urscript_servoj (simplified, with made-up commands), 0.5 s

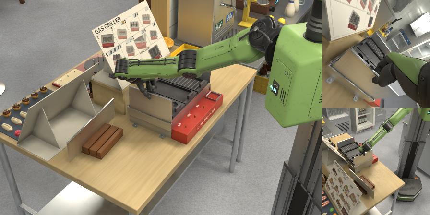R joints 31 43 36 -103 99, 320 -619 1014, -25 17 -95, -75 -65 8, 0, tips 14 40 124, 23 52 126, 6 53 125, -10 43 56. Torso joints 931. Base. Camera 697 746 2008, -24 -76 -60, -95 30 0
servoj([0.5460, 0.7557, 0.6200, -1.8055, 1.7206])
rq_move(255)
set_thumb([0.014, 0.040, 0.124])
set_index([0.023, 0.052, 0.126])
set_middle([0.006, 0.053, 0.125])
set_ring([-0.010, 0.043, 0.056])
set_torso([0.931])
set_base([0.000, 0.000, 0.0000])

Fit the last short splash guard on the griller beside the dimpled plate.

servoj([0.5511, 0.7468, 0.6019, -1.7635, 1.7461])
set_thumb([0.016, 0.060, 0.116])
set_index([0.020, 0.040, 0.121])
set_middle([0.005, 0.044, 0.120])
set_ring([-0.010, 0.042, 0.057])
set_base([0.000, 0.000, 0.0005])
